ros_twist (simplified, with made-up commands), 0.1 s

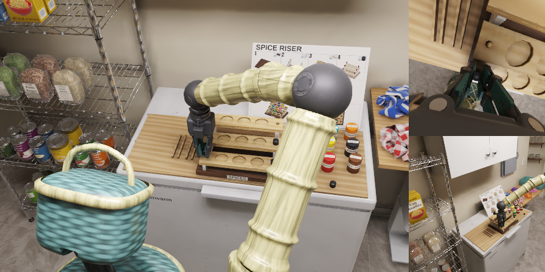R 682 -85 105, -1 0 -100, -11 -99 0, 15. Camera -277 -271 1077, 72 14 -68, 11 -99 -8

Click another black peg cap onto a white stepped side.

twist: {linear: {x: 0.000, y: -0.011, z: -0.033}, angular: {x: 0.00, y: 0.00, z: 0.00}}
gripper: {position: 0.008}
